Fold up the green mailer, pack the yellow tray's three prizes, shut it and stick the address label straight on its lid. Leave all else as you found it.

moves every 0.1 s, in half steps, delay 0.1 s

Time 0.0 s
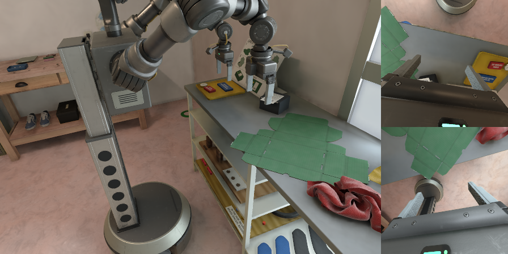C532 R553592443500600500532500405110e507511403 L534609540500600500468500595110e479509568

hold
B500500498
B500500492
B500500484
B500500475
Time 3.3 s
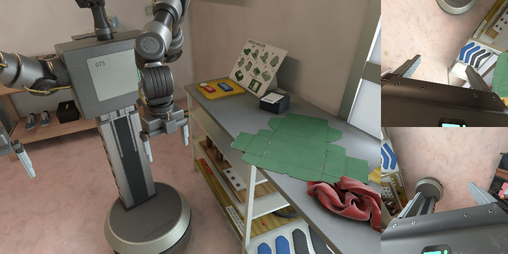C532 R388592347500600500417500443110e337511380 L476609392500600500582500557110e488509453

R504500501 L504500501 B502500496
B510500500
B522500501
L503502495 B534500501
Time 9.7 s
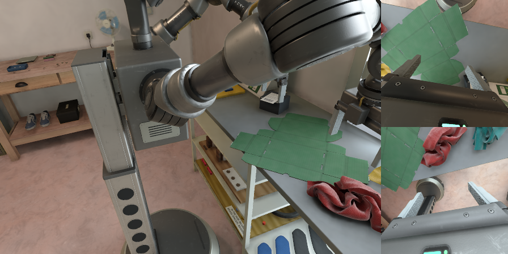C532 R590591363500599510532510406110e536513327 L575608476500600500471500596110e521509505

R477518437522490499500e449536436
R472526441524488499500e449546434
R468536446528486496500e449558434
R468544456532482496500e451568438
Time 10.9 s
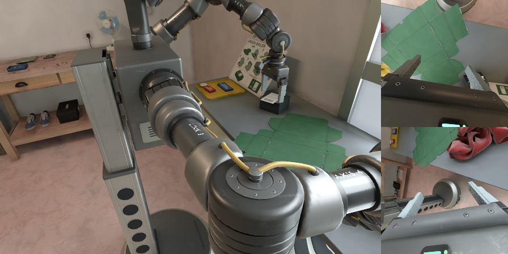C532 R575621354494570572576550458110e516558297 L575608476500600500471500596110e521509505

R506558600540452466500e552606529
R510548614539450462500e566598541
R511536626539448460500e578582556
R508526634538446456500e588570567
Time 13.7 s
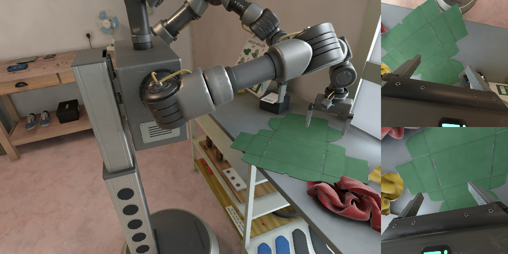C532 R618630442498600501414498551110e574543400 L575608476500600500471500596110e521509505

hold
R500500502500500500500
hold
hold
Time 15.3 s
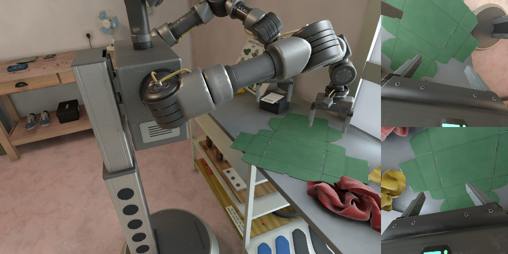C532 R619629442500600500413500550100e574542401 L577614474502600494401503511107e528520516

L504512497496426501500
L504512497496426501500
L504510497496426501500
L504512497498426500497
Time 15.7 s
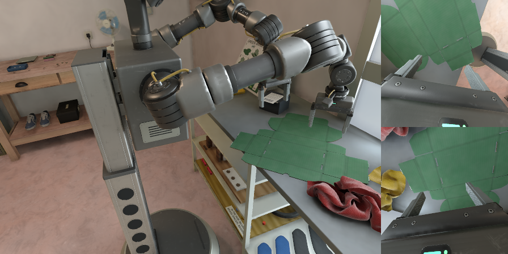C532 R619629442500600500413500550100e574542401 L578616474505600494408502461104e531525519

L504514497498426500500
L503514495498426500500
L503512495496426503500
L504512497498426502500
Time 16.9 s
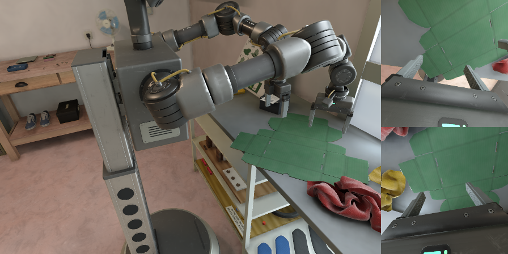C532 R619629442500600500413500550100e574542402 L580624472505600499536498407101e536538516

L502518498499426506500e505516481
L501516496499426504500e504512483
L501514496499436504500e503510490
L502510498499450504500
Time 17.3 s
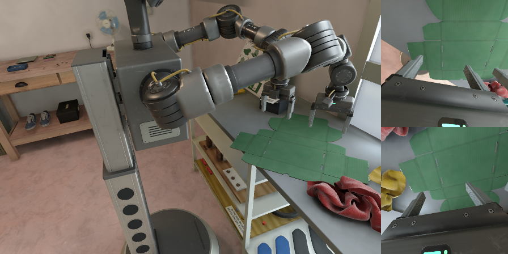C532 R619629442500600500413500550100e574542401 L580628471501600500577499436101e537541513

L502506498498472502500
L500502500
hold
hold
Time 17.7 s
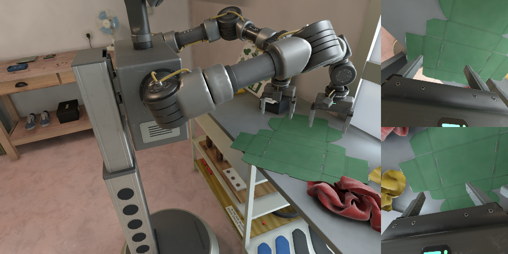C532 R619629442500600500413500550100e574542401 L581629471500600499587500450101e537542512

hold
R498524500 L500524500
R498552500 L498552500
R498584500 L498584498
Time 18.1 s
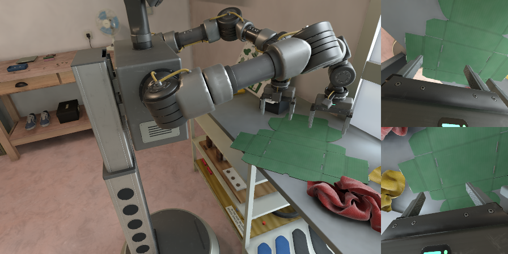C532 R618632442500600500413500550100e574542401 L580632471500600500587500450101e537543512

R500598498 L500598498
R498608500 L498608500500498500500
R498604498e507578507 L496604501
R498588500e503568510 L496588501
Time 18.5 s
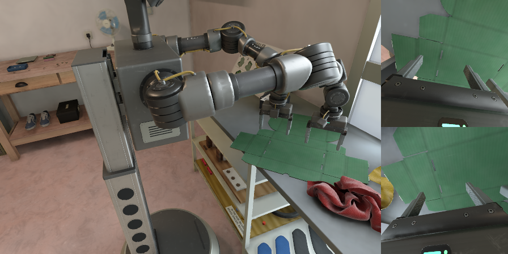C532 R618651442500600500413500550100e576554402 L580651471500600500587500451101e540556511

R500562500500498498500e503552506 L500562498
R498540500e501532504 L500540498
R498524498 L498524498
hold
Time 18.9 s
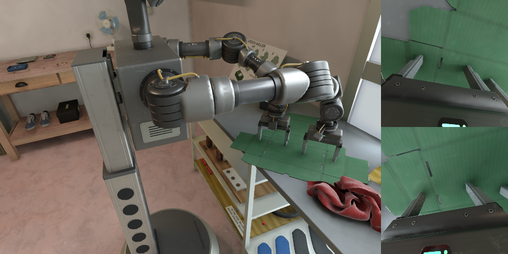C532 R618663442500600500413500549100e576565404 L580663470500600499587500451101e540566510

R500506500
L500506502
hold
L500504502500500500500
R502506502500504500500 L505504507500504500500
R503506504500510500500 L512504516500508500500
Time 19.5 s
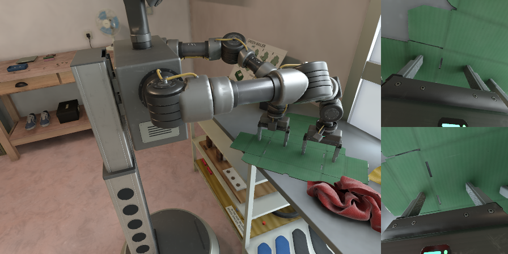C532 R618663442500600500413500549100e576566404 L580663470500600500587500451101e540566509

R503506508500516500500 L520504530500516500500
R501506510500522500500 L528504541500522500500
R500506516500526500500 L531504548500526500500
R495506521500528500500 L530504554500526500500
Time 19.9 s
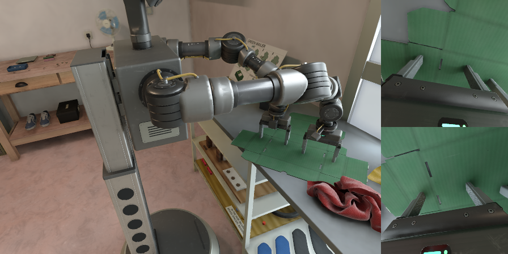C532 R618663443500600500418500557100e576567405 L583663475500600500582500442101e540566510

R489506524500528500500 L524504555500528500500
R483506527500528500500 L522506556500528500500e499502524
R478506529500526500500 L516506554500526500500e500504530
R472506530498526500500 L509506553500524500500
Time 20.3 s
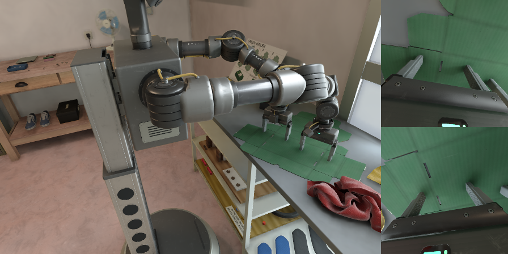C532 R616663447500600500430500571100e576568407 L588663485500600500570500428101e540565514

R477506525500520500500 L504506542500518500500
R486506514 L501506524500510500500
R497506505
hold
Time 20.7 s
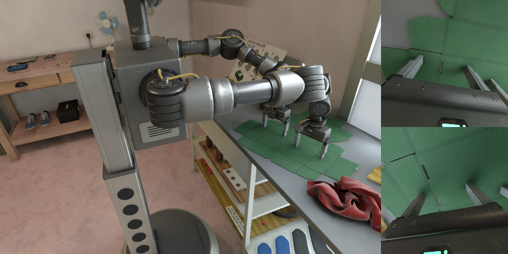C532 R612663451501600500440500580100e575569408 L589663493500600500560500420101e540565519

hold
R495506505498504500500 L501506510500504500500
R489506512498510500500 L503504520500510500500
R482506519500514500500 L504506530500514500500
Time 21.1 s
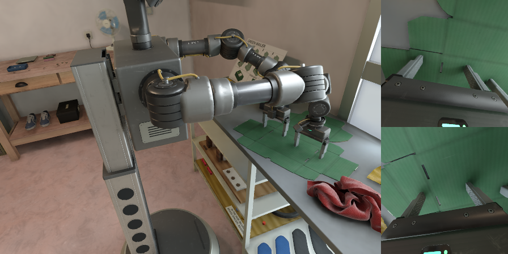C532 R612663452501600500441500581100e575569409 L589663494500600500559500419101e540564520

R477506523500518500500 L505506534500518500500e497506521
R467506525500520500500 L501506536500520500500e498508529
R463506525498522500500 L497506539500522500500
R457506522500522502500 L493506535500522500500
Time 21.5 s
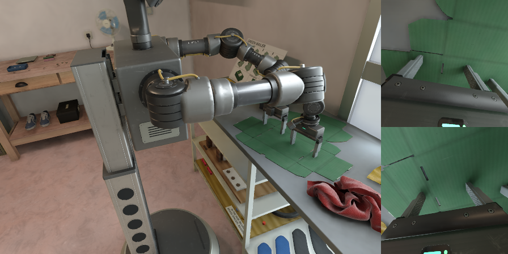C532 R607663455501600500451500587099e575570409 L589663500500600500549500413101e539565524

R452506519500520500500 L488506530500522500500
R447506507500520500500 L480506517500520500500
R443506500500518500500 L473506506500518500500
R446506487498514502500e505494475 L465506493500514500500
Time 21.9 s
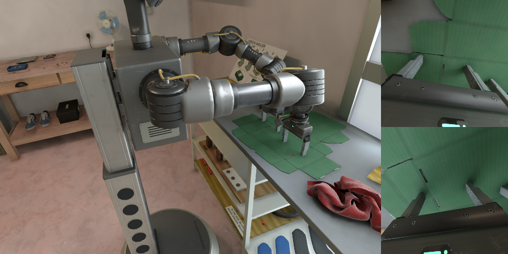C532 R598663459501600500464500593100e576571407 L587663506500600500536500407101e538563530

R447506479500510502500e508486473 L463506483500510500500
R454506474e508488471 L467506478
R466506476500504502500 L475506479500504502500
R486506486 L486504486
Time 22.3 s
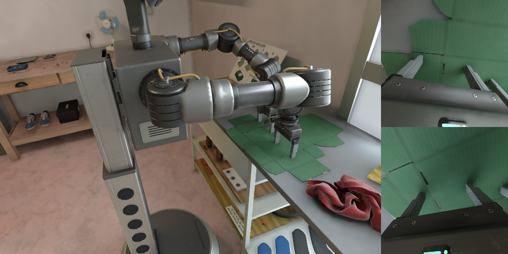C532 R588663456501600500471500596100e577569402 L580663504501600500529500404101e537560534

R495506495
R500506500500500500500 L498504498500500500500
R500506500
hold
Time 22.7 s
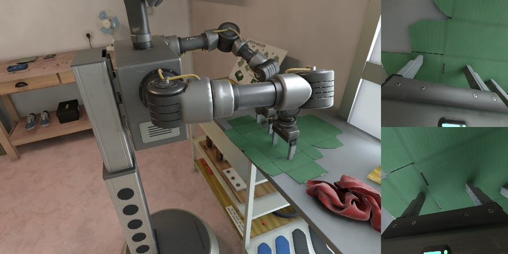C532 R586663454500600500472500596100e577568400 L579663502500600500528500404101e537560534

hold
R502496500 L500494498
R504486499 L502484502
R522476497500498500500 L515476520498494500500
R542474494502494502500 L526474539496486499500
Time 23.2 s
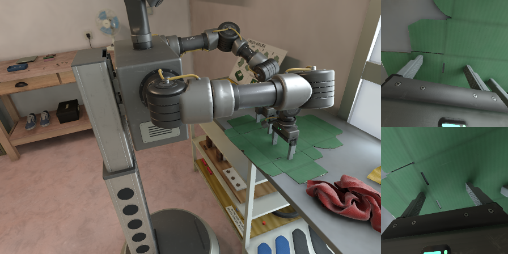C532 R586662454500600500472500596100e577568400 L578662502500600500528500404101e537559534

R563484491502492502500 L536486556494482497500
R576494492502490502500 L538500559494482497500
R582500491504490501500 L526516543496486499500
R581500489504490499500 L513524518
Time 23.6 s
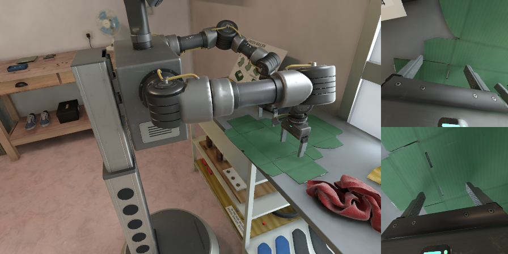C532 R596659453499600501467498594100e577565400 L584659511502600497537496407101e536559540

R575504488504490499500 L502524502
R567508489502490500500 L500518498
R544516494502494500500 L500510500
R518522500
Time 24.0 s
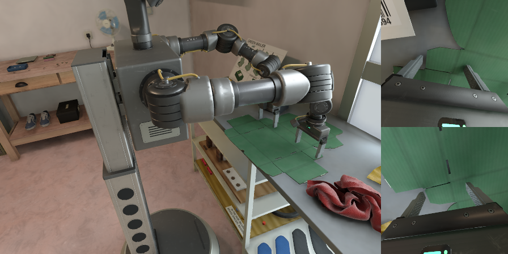C532 R612659450498600504461496592100e576567404 L586663514502600496540496409101e536562540

R502524502
R500518500
R500510500
R500508500
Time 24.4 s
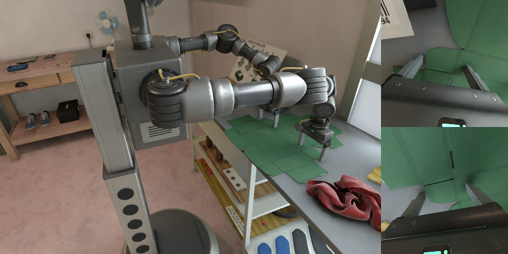C532 R614663450498600504460496591100e576570407 L586663514502600497541496409101e536563539

hold
hold
R500510500 L500508500
R500512500 L500510500
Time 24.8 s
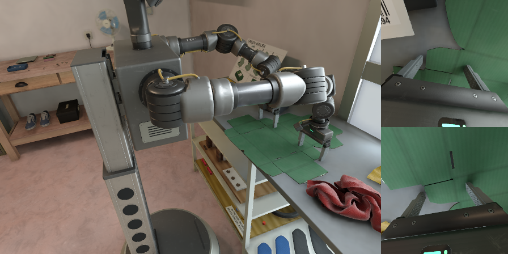C532 R614663450499600503460497591100e576570407 L586663514502600497540496409101e536563539

L500512502
hold
hold
R497508506 L501508494
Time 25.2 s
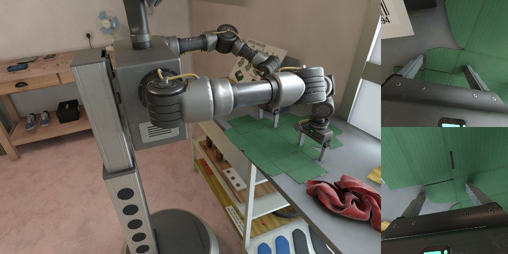C532 R614663450499600503460497591100e575570408 L586663514502600497540497409101e536563539

R493504511502500502500 L504504487498500500500
R492504513500500502500 L507504481
R494506513 L509502479
R497506506500500500500 L506500483502502500500
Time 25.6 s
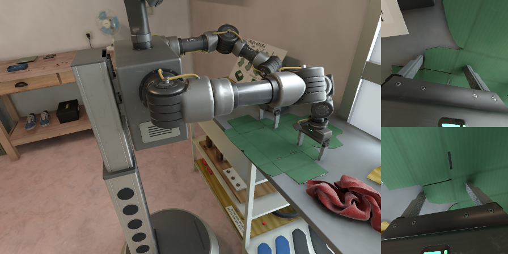C532 R613663451499600502460497591099e575570408 L587663512501600497541497409101e537563537

L504496487506502503500
R497506506 L506492487509502505500
L506488485509500505500
L506476483502500502500e504492485
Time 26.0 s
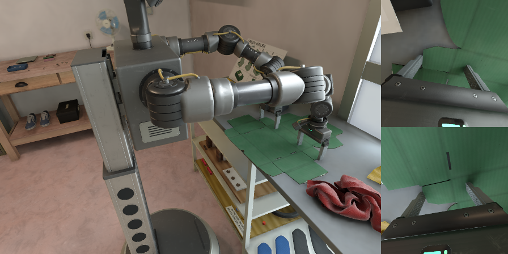C532 R613663451499600502460498592100e575570408 L587663512499600502540502409102e538563532

L507466481494502497500e498486516
L511456474481502491497
L512452470474500489482
L514454468472500490500
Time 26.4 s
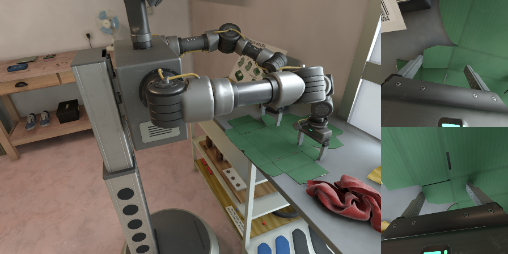C532 R613663451499600502460498591100e575570408 L588657510500600501540502409101e538560533

L515466462477502491481
L515482462479502491500
L520496453479502491481
L520512453477502491500
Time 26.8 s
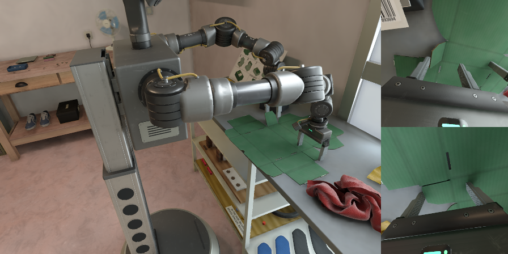C532 R613663451500600502460498592101e575570409 L589647506505599489540488409069e535555540

L518528455477502491492
L517546463477500491500
R499506508 L513560474479500493500
L508568485485500494500
